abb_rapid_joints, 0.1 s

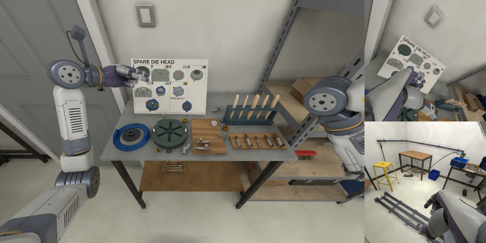R joints -20 132 10 124 -66 105 37, 311 -450 1054, 7 -49 -87, -98 -19 2, 27, tips 15 17 124, 15 76 125, 6 44 74, -10 40 66, -21 39 60. L joints 45 16 1 109 55 -89 76, 605 130 1159, 12 -95 -28, -95 -20 24, 55, tips 15 3 124, 15 -89 126, 6 -44 74, -10 -40 67, -22 -39 60. Torso joints 664. Base. Head 0 43. Camera 133 0 1381, 73 0 -68, 0 -100 0
T_ROB_R: MoveAbsJ [-19.5,132.3,9.7,124.4,-66.4,104.8,37.2], vmax, fine, tool0;
T_ROB_R: g_MoveTo 27.5;
T_ROB_R: Set_thumb [14.8,17.3,124.0];
T_ROB_R: Set_index [14.8,76.1,124.9];
T_ROB_R: Set_middle [6.3,43.6,74.3];
T_ROB_R: Set_ring [-10.1,40.3,66.3];
T_ROB_R: Set_little [-21.0,39.1,59.8];
T_ROB_L: MoveAbsJ [45.3,15.7,0.7,108.5,55.1,-89.0,76.5], vmax, fine, tool0;
T_ROB_L: g_MoveTo 54.5;
T_ROB_L: Set_thumb [15.1,3.0,124.4];
T_ROB_L: Set_index [15.2,-89.4,125.9];
T_ROB_L: Set_middle [6.3,-43.6,74.1];
T_ROB_L: Set_ring [-9.9,-39.8,66.8];
T_ROB_L: Set_little [-21.6,-39.1,59.7];
Set_torso [664.3];
Set_base [0.0,0.0,0.0];
Set_head [-0.1,43.1];

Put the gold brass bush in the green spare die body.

T_ROB_R: g_MoveTo 27.6;
T_ROB_R: Set_thumb [14.8,17.0,124.1];
T_ROB_R: Set_index [14.8,76.2,125.0];
T_ROB_R: Set_middle [6.2,43.6,74.4];
T_ROB_R: Set_little [-20.6,39.2,59.9];
T_ROB_L: MoveAbsJ [39.6,17.6,-2.5,115.8,48.3,-90.4,79.2], vmax, fine, tool0;
T_ROB_L: g_MoveTo 44.7;
T_ROB_L: Set_thumb [15.1,-3.4,124.4];
T_ROB_L: Set_index [15.2,-79.9,125.4];
T_ROB_L: Set_middle [6.1,-43.9,74.0];
T_ROB_L: Set_ring [-10.0,-39.8,66.5];
T_ROB_L: Set_little [-21.6,-38.7,60.3];
Set_head [-0.2,43.0];
